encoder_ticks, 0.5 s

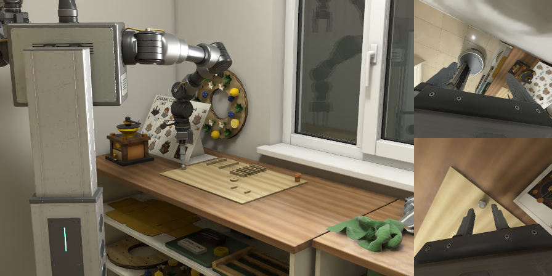R joints 82 44 -123 97 -52 -10 -131, 462 -358 68, 0 0 -100, 100 4 0, 38. L joints 155 38 -127 117 -78 47 -151, 409 307 563, -1 0 -100, 79 -61 -1, 110. Torso joints 874. Base. Camera -1752 -443 666, 97 -1 -23, -1 -100 -1
2975,2549,647,3146,1460,1934,553,38,3815,2476,604,3376,1163,2586,334,110,874,0,0,2048

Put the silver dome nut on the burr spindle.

2972,2553,643,3145,1467,1931,540,38,3815,2476,604,3376,1163,2586,334,110,874,0,0,2048
